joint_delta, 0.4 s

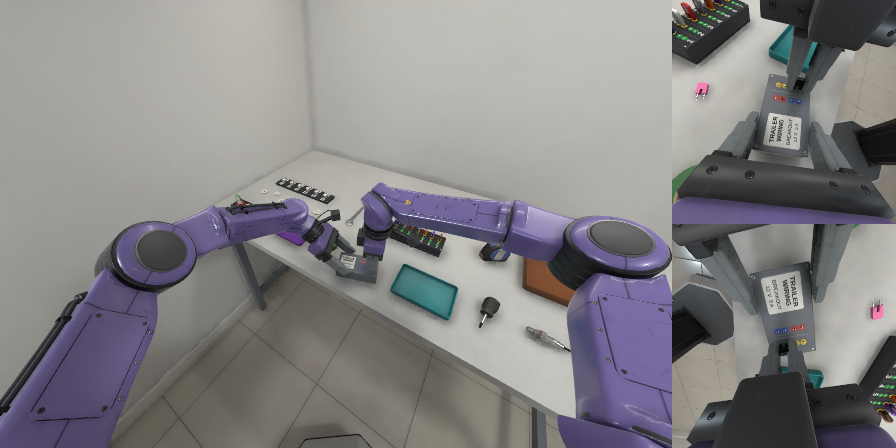R joints 109 34 69 93 76 95 134, 529 -134 60, 0 0 -100, 95 -31 0, 15. L joints 108 2 39 59 32 -70 98, 563 -69 41, -23 -70 -67, -95 31 0, 69. Torso joints 632. Camera 131 -6 557, 76 -5 -65, -7 -100 0

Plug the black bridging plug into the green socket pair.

R499498500495500500497525 L496499505496487499506490
